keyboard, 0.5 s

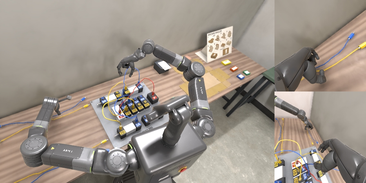R -4 711 739, -7 95 -30, -97 -1 23, 45, tips 15 17 124, 24 77 125, 6 77 125, -10 40 66, -21 39 60. L -442 973 615, 3 100 -5, 53 -6 -85, 24, tips 16 -19 107, 16 -73 108, 6 -44 74, -10 -40 66, -21 -40 59. Base. Camera 1863, 7 76 64, 100 -10 0

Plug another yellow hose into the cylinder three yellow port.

L> d4 f55 w2 e1 x9 thumb 1 -3 -1 index 2 7 -2 middle 0 0 -2 ring 0 -1 -2
